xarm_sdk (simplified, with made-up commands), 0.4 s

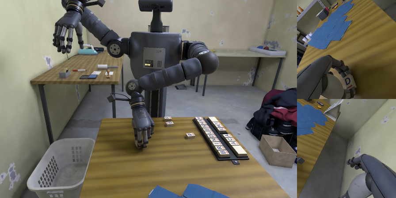R 478 -274 367, 0 0 -100, 100 0 0, 96, tips 15 -12 123, 21 106 124, 4 106 125, -13 107 122, -28 104 102. L 555 0 19, 0 0 -100, -86 -52 0, 32, tips 15 -21 125, 24 -69 126, 6 -69 126, -10 -40 66, -22 -39 60. Base. Camera 1180 111 465, -92 -12 -38, -14 99 3
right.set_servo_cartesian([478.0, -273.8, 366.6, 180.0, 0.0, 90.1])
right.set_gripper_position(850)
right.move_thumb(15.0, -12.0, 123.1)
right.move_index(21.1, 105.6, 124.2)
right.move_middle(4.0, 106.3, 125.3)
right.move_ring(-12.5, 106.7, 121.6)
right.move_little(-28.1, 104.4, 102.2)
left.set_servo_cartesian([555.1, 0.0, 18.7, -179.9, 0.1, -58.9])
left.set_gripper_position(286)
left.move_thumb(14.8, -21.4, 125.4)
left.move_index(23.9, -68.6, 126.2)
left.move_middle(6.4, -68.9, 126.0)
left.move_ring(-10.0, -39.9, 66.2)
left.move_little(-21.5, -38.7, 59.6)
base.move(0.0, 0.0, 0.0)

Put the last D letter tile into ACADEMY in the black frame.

right.set_servo_cartesian([478.0, -273.7, 366.6, 180.0, 0.0, 90.0])
left.set_servo_cartesian([550.5, 13.3, 43.8, -180.0, 0.1, -62.7])
left.set_gripper_position(146)
left.move_thumb(15.8, -32.4, 122.4)
left.move_index(22.9, -62.4, 124.6)
left.move_middle(6.4, -65.9, 124.0)
left.move_ring(-10.0, -39.9, 63.2)
left.move_little(-20.4, -38.9, 56.2)
